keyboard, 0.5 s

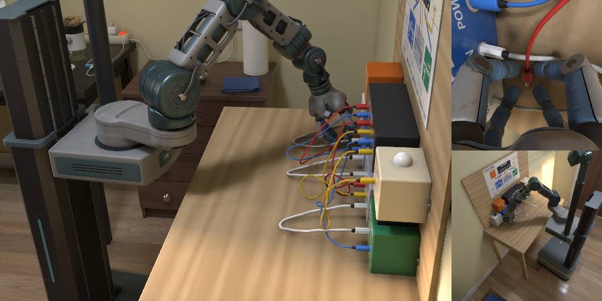R 295 739 1470, 38 92 9, -61 18 77, 34, tips 0 -26 157, 27 0 157, 0 26 158, -26 0 158. Base. Camera 1551, -2 47 88, 100 5 0

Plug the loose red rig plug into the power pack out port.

> x27 thumb 0 16 -4 index -17 0 -5 middle 0 -20 -6 ring 19 0 -6
